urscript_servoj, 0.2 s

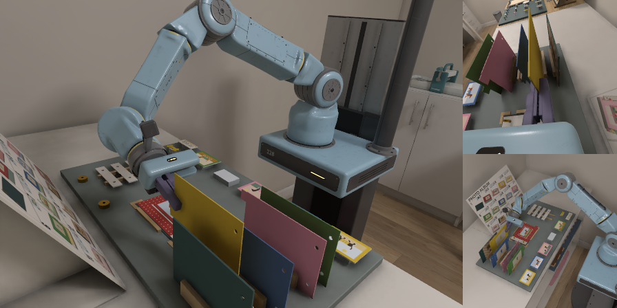R joints 15 61 27 80 37 71 32, 669 182 123, -1 94 -35, 100 1 0, 0. Torso joints 505. Base. Camera 902 559 410, -61 -67 -41, -76 65 6
servoj([0.2625, 1.0593, 0.4708, 1.3928, 0.6379, 1.2451, 0.5578])
rq_move(254)
set_torso([0.505])
set_base([0.000, 0.000, 0.0000])

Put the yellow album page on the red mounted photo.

servoj([0.3513, 1.0569, 0.4601, 1.3756, 0.5398, 1.3562, 0.5365])
rq_move(255)
